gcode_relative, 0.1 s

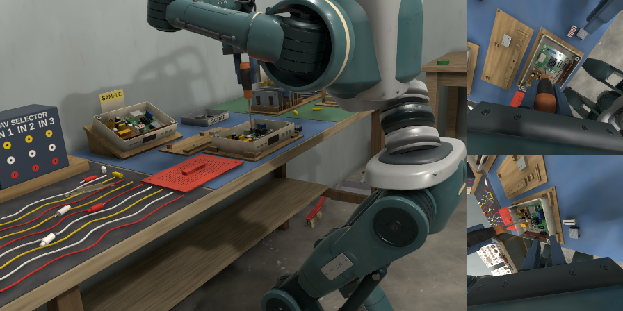R 344 -187 118, 0 67 -75, -1 -75 -67, 20. L 374 -39 180, -2 0 -100, -97 -25 2, 29. Base. Camera -381 975 376, 60 -74 -31, -79 -61 -8

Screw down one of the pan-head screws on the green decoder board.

T2 G91 G1 X0.5 Y0.0 Z-0.4 A0.2 B0.1 C12.6 S0.0
